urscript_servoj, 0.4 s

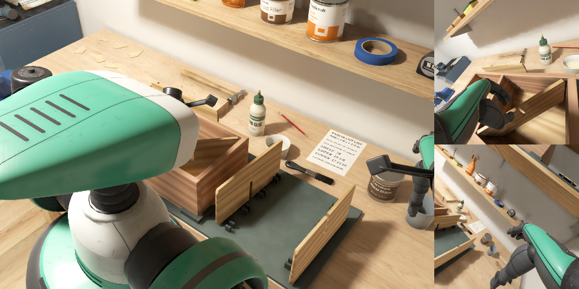R joints 40 76 3 119 -85 77 -172, 413 -284 514, 28 18 -94, 82 46 33, 96, tips 15 -12 123, 21 106 124, 4 106 125, -13 107 122, -28 104 102. L joints 65 82 -77 127 41 -85 105, 420 365 209, 11 -4 -99, -59 -81 -3, 19, tips 14 -30 124, 23 -64 126, 6 -63 125, -10 -42 57, -22 -41 52. Torso joints 422. Base. Camera -193 -459 1062, 50 56 -66, 75 -67 0
servoj([0.7048, 1.3180, 0.0494, 2.0755, -1.4795, 1.3498, -3.0090]) # right
rq_move(0) # right
set_thumb([0.015, -0.012, 0.123]) # right
set_index([0.021, 0.106, 0.124]) # right
set_middle([0.004, 0.106, 0.125]) # right
set_ring([-0.013, 0.107, 0.122]) # right
set_little([-0.028, 0.104, 0.102]) # right
servoj([1.1419, 1.4368, -1.3459, 2.2187, 0.7118, -1.4797, 1.8384]) # left
rq_move(205) # left
set_thumb([0.014, -0.030, 0.124]) # left
set_index([0.023, -0.064, 0.126]) # left
set_middle([0.006, -0.063, 0.125]) # left
set_ring([-0.010, -0.042, 0.057]) # left
set_little([-0.022, -0.041, 0.052]) # left
set_torso([0.422])
set_base([0.000, 0.000, 0.0000])

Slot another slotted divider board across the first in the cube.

servoj([0.7011, 1.3196, 0.0527, 2.0775, -1.4786, 1.3485, -3.0082]) # right
servoj([1.2587, 1.4436, -1.3946, 2.2223, 0.7789, -1.2716, 1.4778]) # left
rq_move(155) # left
set_thumb([0.015, -0.021, 0.124]) # left
set_index([0.023, -0.074, 0.126]) # left
set_middle([0.006, -0.073, 0.125]) # left
set_ring([-0.010, -0.041, 0.065]) # left
set_little([-0.021, -0.039, 0.058]) # left
set_base([0.000, 0.000, 0.0001])
